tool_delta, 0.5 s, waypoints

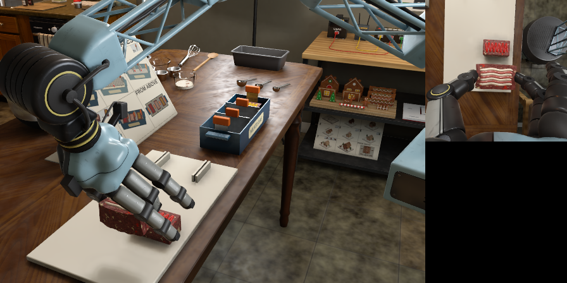R -152 413 563, 18 91 38, 91 -1 -41, 68, tips 0 -47 176, 30 105 171, 0 44 178, -30 105 172. Camera 562, 0 46 89, 100 0 0

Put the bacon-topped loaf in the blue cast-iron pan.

R611496532500500500483t500508499i500490505m500490499r500493503
